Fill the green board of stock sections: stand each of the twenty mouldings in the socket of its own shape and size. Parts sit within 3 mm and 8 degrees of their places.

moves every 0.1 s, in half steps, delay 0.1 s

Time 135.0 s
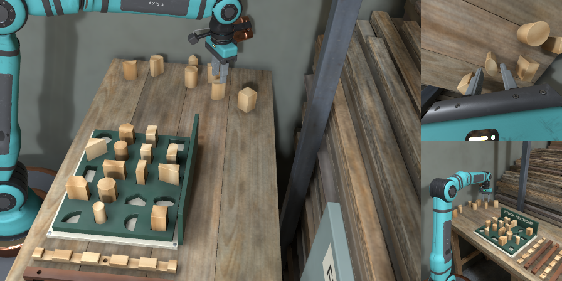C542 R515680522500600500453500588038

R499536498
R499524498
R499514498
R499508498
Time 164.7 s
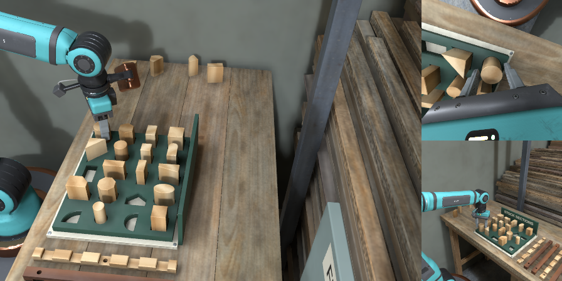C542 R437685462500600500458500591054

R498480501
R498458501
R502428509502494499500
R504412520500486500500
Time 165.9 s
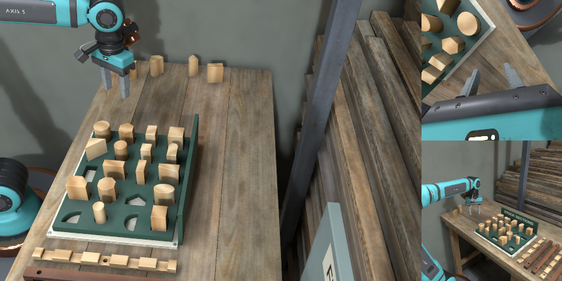C542 R445670488500600499415501552054

R532510624502424499500
R532510624502424499500
R533510623503424500500
R533510623501422502500
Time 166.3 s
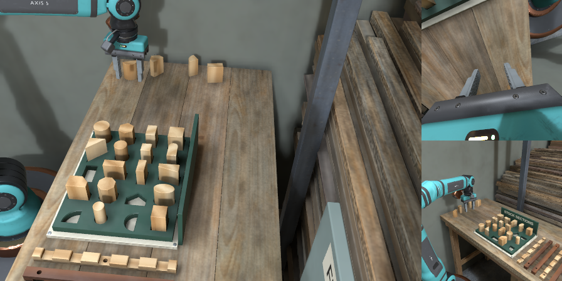C542 R450672508500600500401501512054

R533512623501422502500
R533512623500424500500
R532512621502424499500
R531512620502426499500
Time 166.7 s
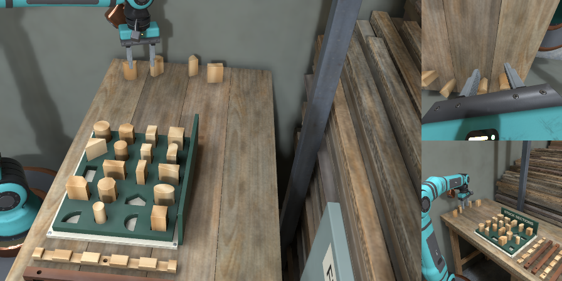C542 R456674528500600500405500468054

R528516609503432500500
R523518595501442502500
R517520568501456502500
R511520545500470500500
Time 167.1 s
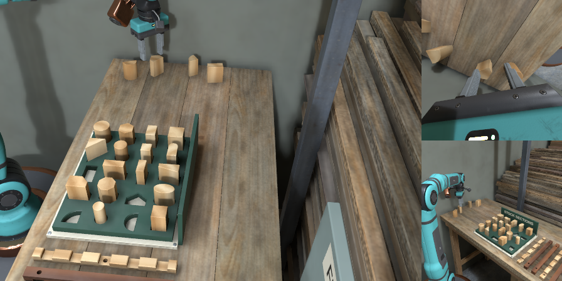C542 R462676547500600500425500433054

R505514522
R502506509502494499500
hold
R499498498
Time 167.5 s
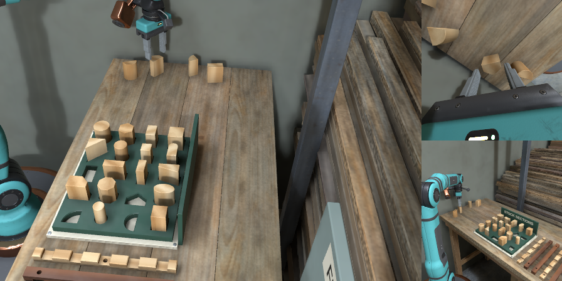C542 R463679553500600500435500424054

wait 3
R497498497
hold
hold
R499514496
R499532496
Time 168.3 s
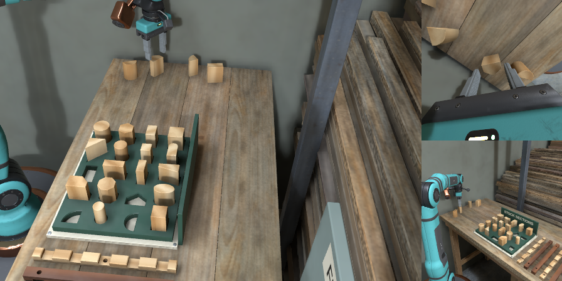C542 R463679553500600500435500424054

R499540496
R500536497
R499524498
R499516498
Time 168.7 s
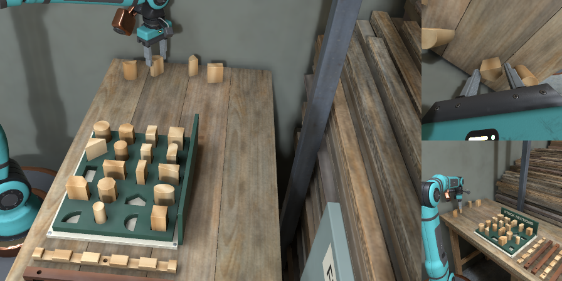C542 R464686553500600500435500424054

hold
hold
hold
hold
R499498498500500500460
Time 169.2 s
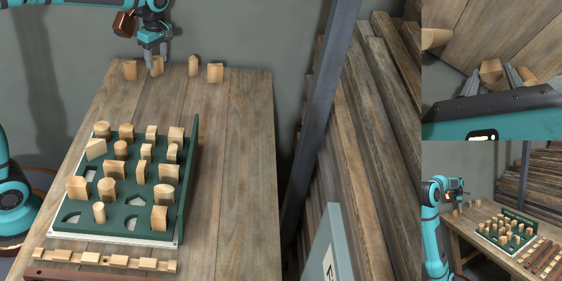C542 R464688553500600500435500424054

R499498498500500500460
R499498498500500500460
R499498498500500500490
R497498497500500500490
R497498497500500500490
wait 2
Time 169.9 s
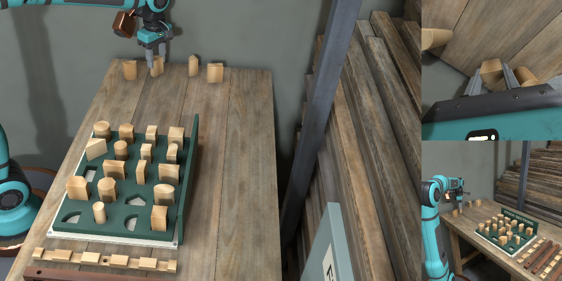C542 R464688553500600500435500424043

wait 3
R497478497
R498458491
R498438466500506500500
R499434436500512500500
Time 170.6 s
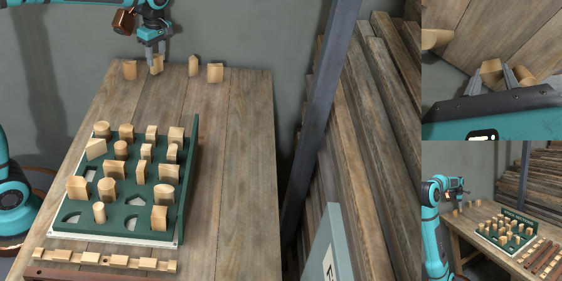C542 R464684552500600500435500424043

R500442402500518500500
R500456381500522500500
R500470368500524500500
R501478362499526498500
